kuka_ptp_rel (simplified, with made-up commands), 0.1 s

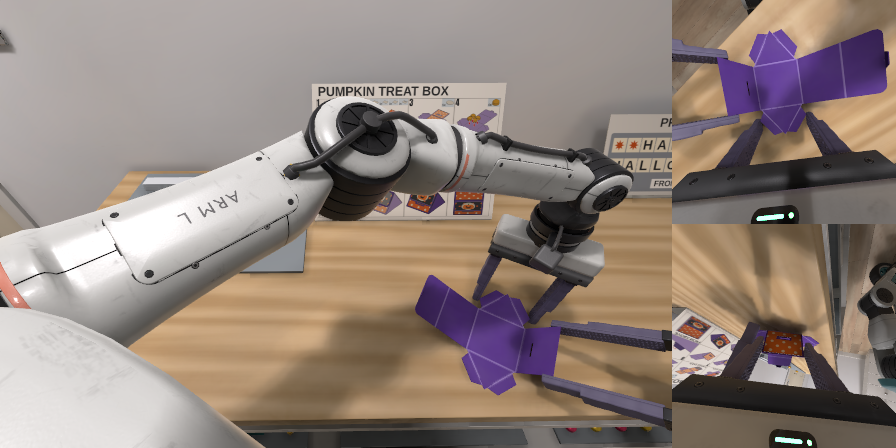R joints 42 54 -51 94 -68 59 99, 482 -130 51, 10 82 -57, -98 -2 -20, 75. L joints 93 -13 -116 40 112 -75 51, 554 -54 29, 0 0 -100, -2 100 0, 81. Torso joints 356. Base. Head 31 43. Camera 141 43 500, 63 38 -68, 52 -86 0

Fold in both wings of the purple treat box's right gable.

R: GRIP(70.3)
L: PTP_REL {A1 0.25, A2 0.10, A3 0.11, A4 0.32, A5 -0.02, A6 -0.13, A7 0.19}
L: GRIP(71.2)
